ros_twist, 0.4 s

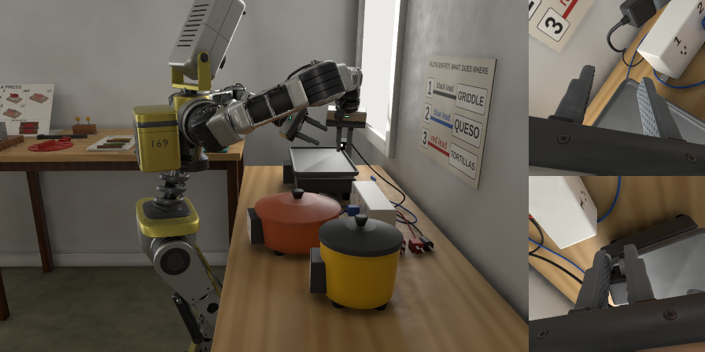R 456 -154 209, 7 19 -98, -87 49 4, 16. L 442 -26 224, 66 -67 -35, -61 -20 -77, 44. Base. Camera -186 -1262 504, 32 90 -29, 94 -34 -1

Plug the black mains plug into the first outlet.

right_twist: {linear: {x: 0.000, y: 0.000, z: 0.000}, angular: {x: 0.00, y: 0.00, z: 0.00}}
right_gripper: {position: 0.000}
left_twist: {linear: {x: 0.000, y: -0.061, z: -0.002}, angular: {x: 0.41, y: -0.98, z: -0.58}}
left_gripper: {position: 0.044}
cmd_vel: {linear: {x: 0.000, y: 0.000}, angular: {z: 0.000}}
